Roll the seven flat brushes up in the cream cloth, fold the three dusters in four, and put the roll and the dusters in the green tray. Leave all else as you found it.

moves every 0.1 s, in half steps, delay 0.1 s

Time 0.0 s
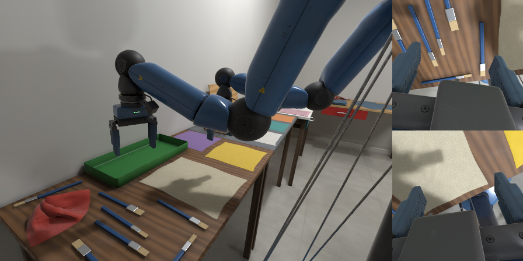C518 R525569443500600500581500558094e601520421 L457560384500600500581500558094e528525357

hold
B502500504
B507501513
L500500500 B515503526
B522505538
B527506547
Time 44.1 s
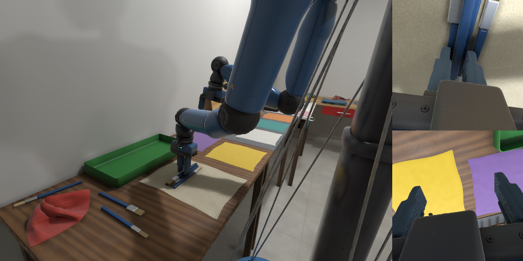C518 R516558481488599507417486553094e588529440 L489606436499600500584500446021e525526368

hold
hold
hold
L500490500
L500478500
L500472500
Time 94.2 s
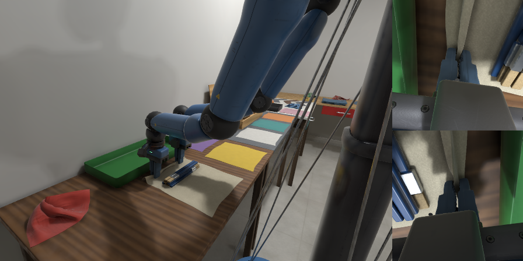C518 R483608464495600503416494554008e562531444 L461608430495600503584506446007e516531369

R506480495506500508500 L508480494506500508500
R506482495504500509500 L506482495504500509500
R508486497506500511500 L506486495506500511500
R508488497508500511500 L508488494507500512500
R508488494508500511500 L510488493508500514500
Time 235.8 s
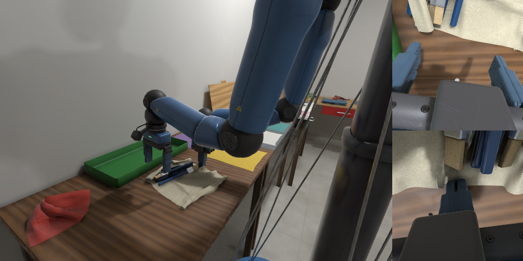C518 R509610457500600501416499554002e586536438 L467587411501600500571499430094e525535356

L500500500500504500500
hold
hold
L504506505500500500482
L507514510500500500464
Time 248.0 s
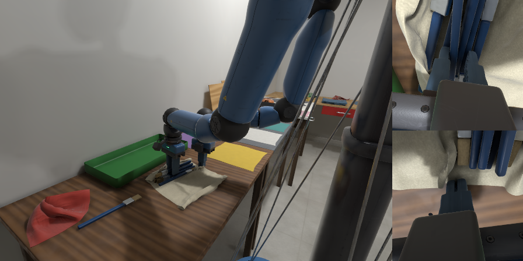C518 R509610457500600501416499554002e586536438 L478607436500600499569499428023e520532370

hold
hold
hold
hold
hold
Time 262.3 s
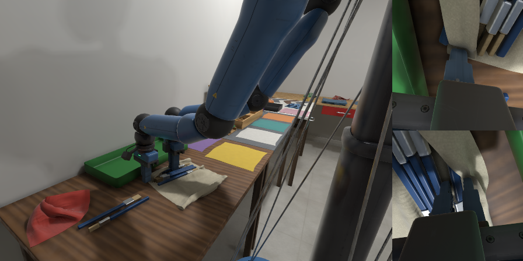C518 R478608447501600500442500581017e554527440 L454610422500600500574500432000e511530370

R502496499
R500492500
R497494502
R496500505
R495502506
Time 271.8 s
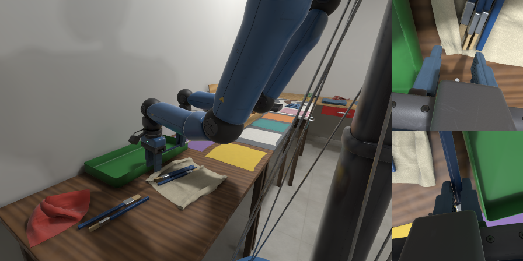C518 R480593479491599505421490560013e560529449 L463596426500600500571500429056e517532367

R451500531505490506500 L539496519500504497500
R458506524506492505500 L537500520
R463512517505494504500 L537506520500504500500
R470520513504496505500 L540510523
R477524510 L541514525500504500500
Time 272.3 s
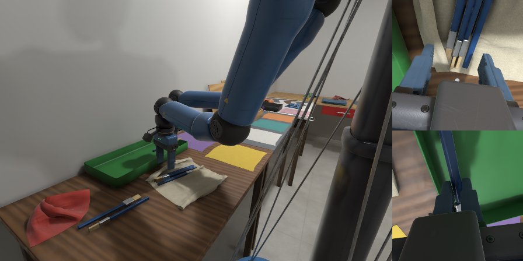C518 R469596485486599509417484554013e550523453 L474597431500600500569500427062e521533367

R489526506501498502500 L538516521500504500500
R496524501 L534514519500504500500
R499526498 L526512515
R497524500 L516508511502502499500
R497522500 L506502505
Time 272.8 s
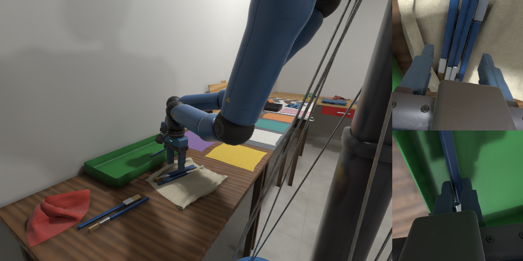C518 R467604486486599509417483553013e546521454 L482600436500600500566500425062e523533368

R499520498 L503500500
R499516498
R500510500
hold
hold
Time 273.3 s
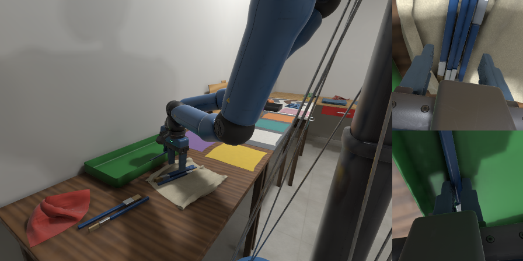C518 R466607486486599509417483553013e544519455 L482600436501600500566500425062e523533368

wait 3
R500502500 L500502500
L500506500500502500497
R500504500 L500510500
R500504500 L500514500
R500504500 L502518499
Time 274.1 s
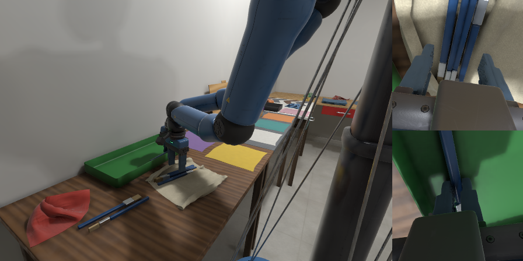C518 R466608486486599509417483553013e544519455 L482602436501600500566500425059e523533368

R500504500 L502520499
L500520500
R500502500500500500511 L500520500500502500500
L500520500500502500497
L500516500
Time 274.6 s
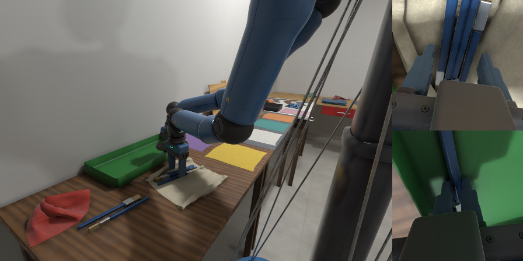C518 R466609486485599509417483553013e544519455 L482608436501600500565499424059e522532369

L500510500
L500506500500500500497
R502500499 L500504500
hold
hold
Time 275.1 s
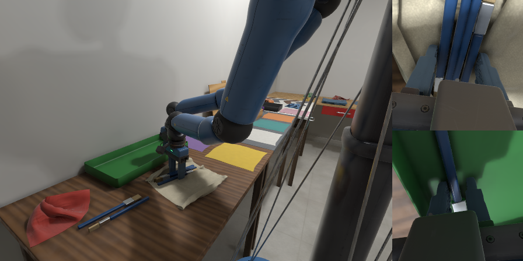C518 R466609486485599509417483553024e544518455 L482610436501600500565499424053e522532370

L500500500500500500497
hold
L502500499500500500497
hold
hold
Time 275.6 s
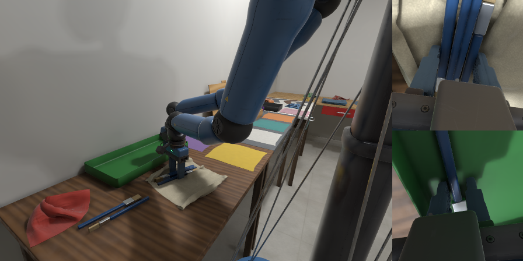C518 R466609486485599509417483553024e544519455 L482610436501600500565500424047e522532369

L500500500500500500497
hold
L500500500500500500497
hold
L500500500500500500497
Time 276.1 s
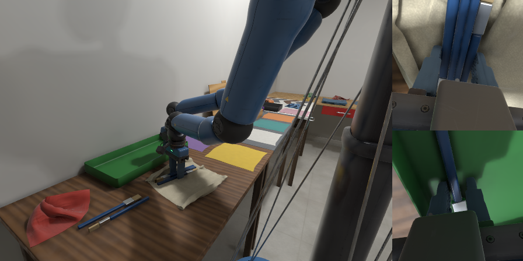C518 R466609486485599509417483553024e544519455 L482610436500600500565500424042e522532369

hold
L500500500500500500497
L500500500500500500497
L500500500500500500497
L500500500500500500497
L500500500500500500497
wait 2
R502490499 L502498499500500500497
R502478499 L503496498
R502466499 L505494496
R503460498500500500504 L505494496
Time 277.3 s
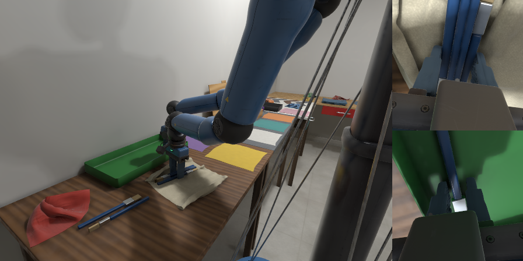C518 R467606486485599509417483553024e546521454 L483610436500600500565500424042e523533369

R509460496 L505492494
R514462495499502496508 L507488492
R520462493498502494500 L507484492
R524462492496502495504 L507482492
R527466492496502495500 L507482492
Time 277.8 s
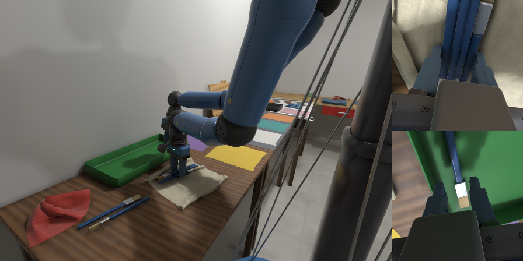C518 R470595484488599508417486554036e552525452 L484607434500600500565500424042e524534366

R525468494495502494504 L507484492
R521476494496502495500 L506486495
R515486496499502496500 L503490498
R507494500499502496500
hold
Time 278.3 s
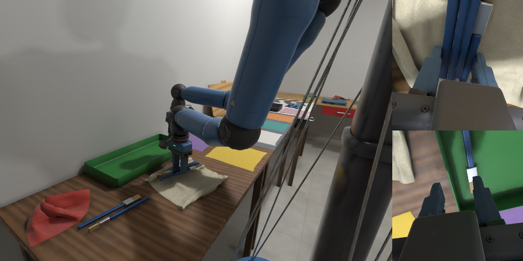C518 R476588483492600506418490556040e555526451 L486603433500600500565500424042e525534364

hold
hold
hold
hold
hold
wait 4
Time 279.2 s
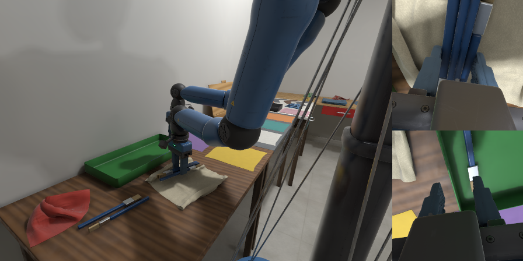C518 R476588483493600505418491557040e554526451 L485603433500600500565500424042e525534364

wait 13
R506498495 L497498490
R514498489499500498500 L493496478500496500500
R527500480498502497500 L487496462500494500500
R538500474498502497500 L481494447500494500500
R546500468 L475492436500494500500
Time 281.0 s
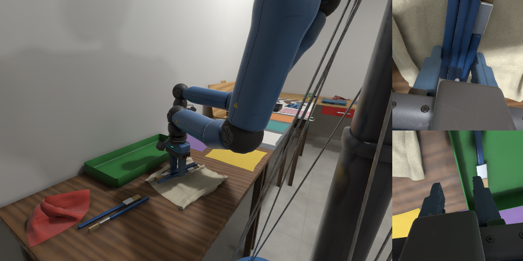C518 R481588479495600504418493557040e559529449 L482602425501600500568500426042e527535359

R553500463498502497500 L472492429498494501500
R559500459496502495500 L470494423498494501500
R561500457496502495500 L469494421500492500500
R559500456 L471496424500492500500
R559500456498502497500 L475498429498494501500
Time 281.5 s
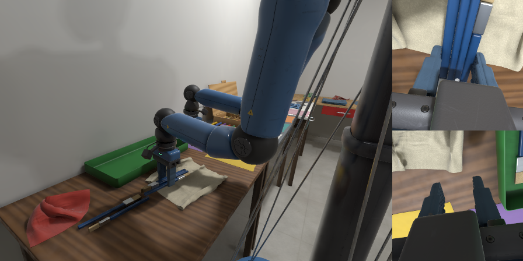C518 R495588469497600502419497559040e571533444 L475601406501600500572500431042e531536351

R556500458496502495500 L474500432498494501500
R550500460 L474500432
R546502461499502498500 L475502429498496501500
R543504461 L472504429498494501500
R542504459499502498500 L471506427500494500500
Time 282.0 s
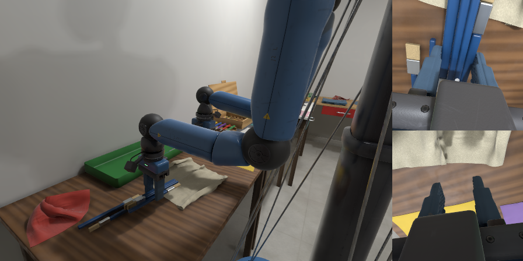C518 R510589456500600501420499560040e588536438 L466601385500600500576500435042e536537346

R539506456499502498503 L473508428500494500500
R540508453500502500500 L478508437
R539510451500502500500 L479508446498496501500
R535512454500504500500 L485508459498496501500
R534512455500504500504 L490508473
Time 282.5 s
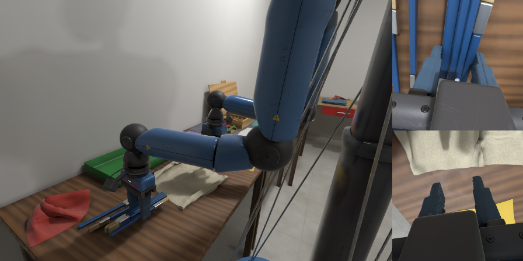C518 R520591445500600501421499562042e598537436 L461603370500600500578500438042e537537345

R531512457 L494510485498498501500
R526512461 L497512492
R520512467497502500500 L499514496
R518512474 L500516497
R513512480 L500516497
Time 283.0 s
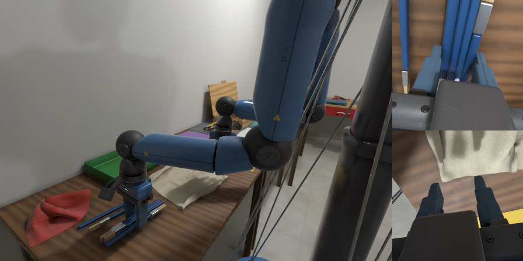C518 R528594434500600500423500564044e608536437 L460608366500600500579500439042e536537346

R511512484500500500500 L500514497
R509512486 L500510497
R509512488 L499506498
R506510491
R504508495 L500500500500500500512
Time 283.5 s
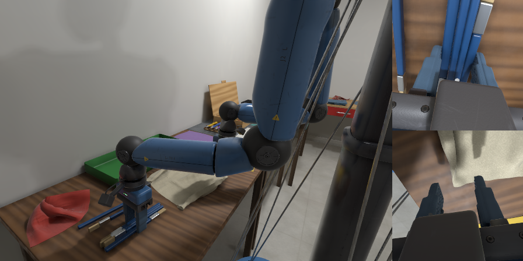C518 R530598430500600500423500564044e609536438 L459610366500600500579500439042e536537346

hold
hold
hold
hold
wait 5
L500494500
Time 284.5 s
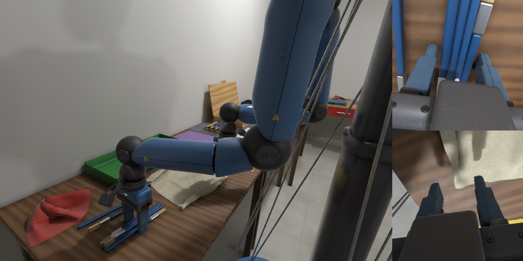C518 R530598430500600500423500564044e610536438 L459610366500600500579500439054e536537346

L500486500
L500476500
L500468500
L502468499
L503470500502500499497
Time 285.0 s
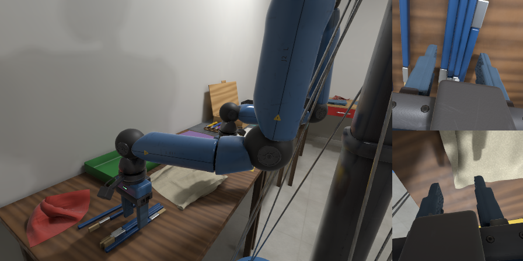C518 R530598430500600500423500564044e610536438 L460604366499600500579500439054e537537345

L508474507
L515478514499500498496
L531482522
L543482531500502500500
L552484536
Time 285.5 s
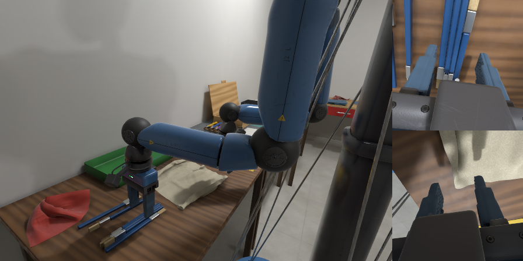C518 R530598430500600500423500564044e610536438 L466598370500600499579500438054e541537344

L553486538
L552490536
L551494535502502499495
L547500533
L544504529
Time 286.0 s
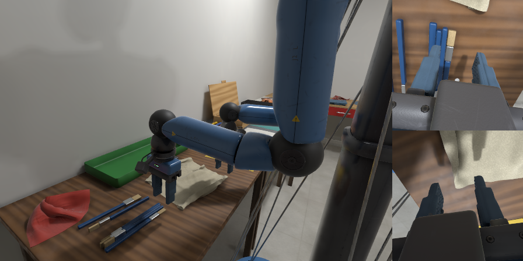C518 R530598430500600500423500564044e610536438 L479595379500600500578500437045e547536339

L547506530
L547508530502502499500
L543508528
L538508524
L529506518
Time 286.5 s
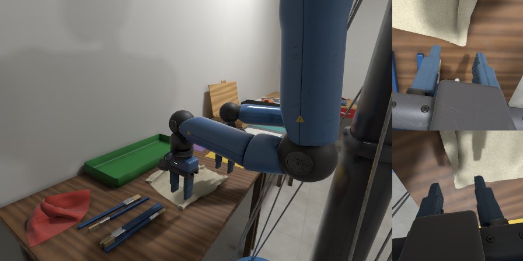C518 R530598430500600500423500564044e610536438 L492597388500600500577500437045e550535333

L518506511
L509502506500502500500
hold
L500500500
hold
hold
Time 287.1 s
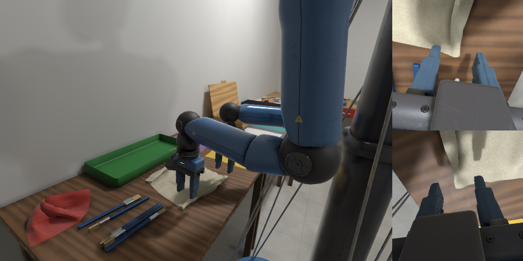C518 R530598430500600500423500564044e610536438 L495598389500600500577500436045e550535331

hold
R496504495 L501504504
R491508492500498500500 L502508509500500500497
R487514490500496500500 L504512515
R486518488500496500497 L503516518
R487520490 L504520515
R490518493500498500500 L501518512
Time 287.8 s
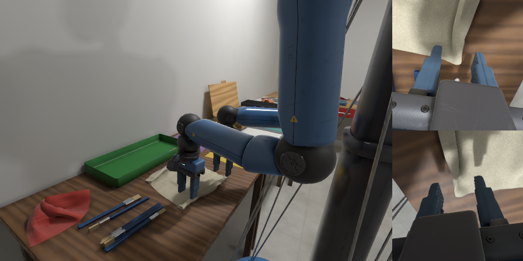C518 R527602427500600500421500562044e606536438 L495602392500600500577500436042e547535333

R496516495 L502516506500498500500
R500516497 L501516502
R500516500 L502516499
R501516502 L500516500
R500514500 L500516500
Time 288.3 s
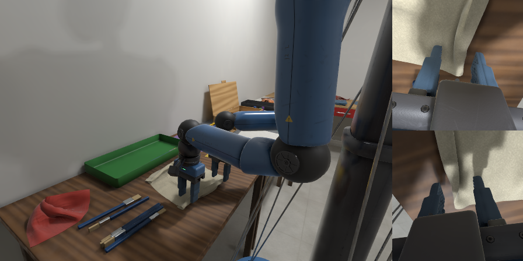C518 R526607427500600500421500561041e605536437 L496606394500600500577500437042e546535333

R500514500 L500512500
R500510500 L500508500
R500506500 L500506500
hold
hold
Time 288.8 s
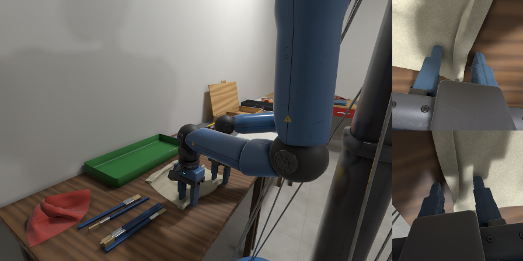C518 R526610427500600500421500561041e604536437 L496609394500600500577500437042e546535334

R500500500500500500492 L500500500500500500492
hold
hold
hold
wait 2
R500498500500500500492 L500498500500500500491
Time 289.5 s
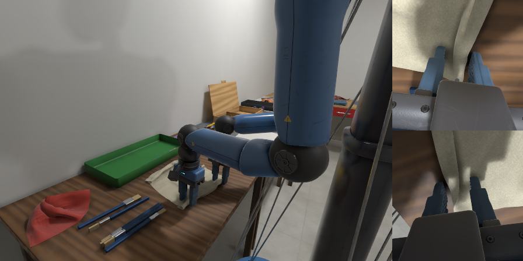C518 R526610427500600500421500561033e604536437 L496609394500600500577500437034e546535334

hold
L500500500
R500500500500500500492 L500500500500500500490
L500500500500500500490
hold
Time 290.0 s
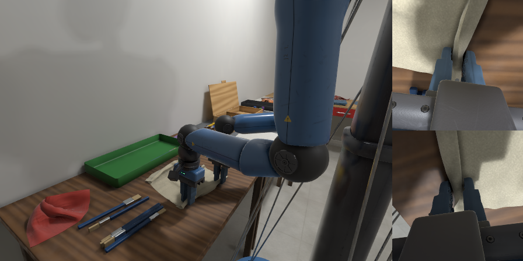C518 R526609427500600500421500561017e604536437 L496609394500600500577500437015e546535334

hold
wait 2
L500500500500500500503
hold
L500498500500500500497
hold
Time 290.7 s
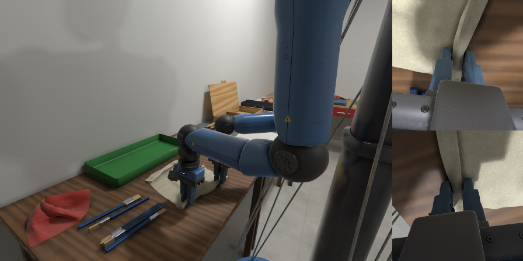C518 R526609427500600500421500561017e604536437 L496609394500600500577500437018e546535334

L500500500
L500500500500500500509
L500500500
hold
hold
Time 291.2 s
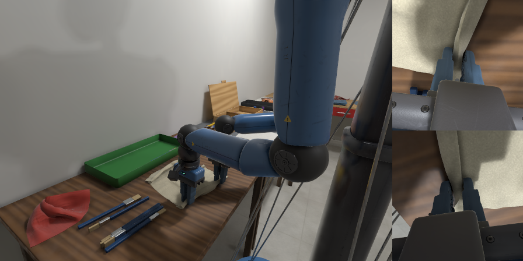C518 R526609427500600500421500561017e604536437 L496609394500600500577500437017e546535334

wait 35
R500500500500500500491 L500500500500500500492
hold
hold
hold
hold
hold
L500498500500500500495
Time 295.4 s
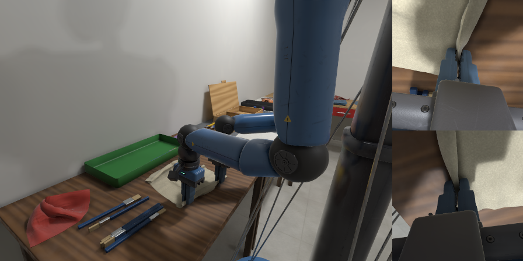C518 R526610427500600500421500561008e604536437 L496609394500600500577500437008e546535334

hold
hold
hold
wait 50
R498492501 L500494500501500502500
R498482504501500502500 L500486503
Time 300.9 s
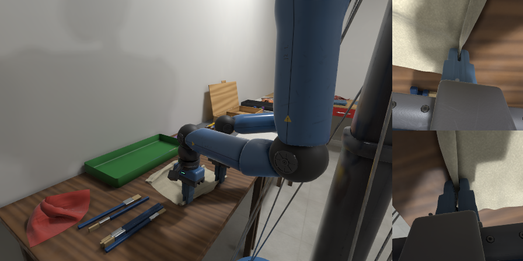C518 R526610427500600500421500561008e604536437 L496609394500600500577500437002e546535334

R498472507 L499474506501500502500
R496464511500500503500 L499464506502500503500
R492458513501500504500 L499458506502498503500
R494456515502498503500 L496456508502498503500
R490454517504498505500 L491454512504498505500
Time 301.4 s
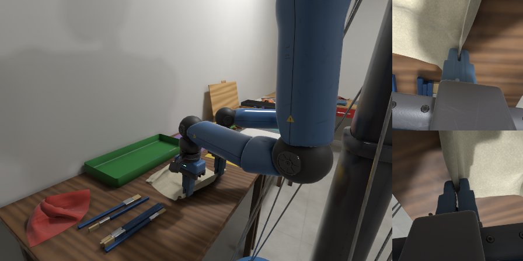C518 R525600429497600501421497561008e606536437 L495600395498600502578503437002e547535332

R483450520506498508500 L486452515506498508500
R476446525508498511500 L483448520507498512500
R473442530508498511500 L478442524507496512500
R470440533508498511500 L473438528508496511500
R465438536510498513500 L470438530510496513500
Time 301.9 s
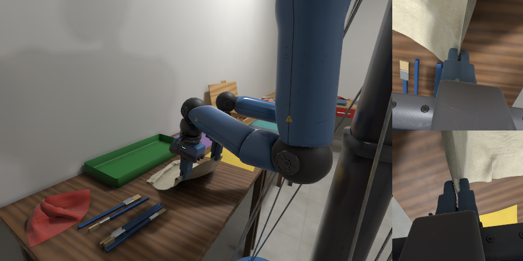C518 R520587435490599506420488559008e606536437 L491587400489599507579513440002e546535332

R463438537510496513500 L468438531510496513500
R462438536510496513500 L466438531510496513500
R462438536510498513500 L467440530508496514500
R462440533510498513500 L469442528508496514500
R466444531510498513500 L469444526508498511500
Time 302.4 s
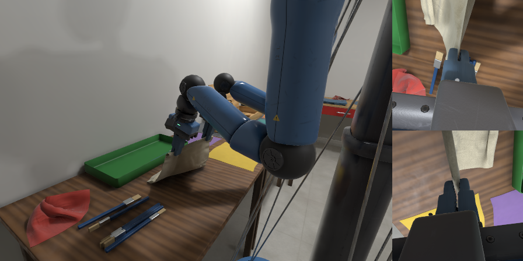C518 R510570445477596514421473555008e600537436 L483570408477596515578528444002e542536338

R466448531508498511500 L469446526508498511500
R464448532508500511500 L468446527507498512500
R464446532508500511500 L466448528507498512500
R464448532508498511500 L466448528510498513500
R463448530510498513500 L465448526510498513500
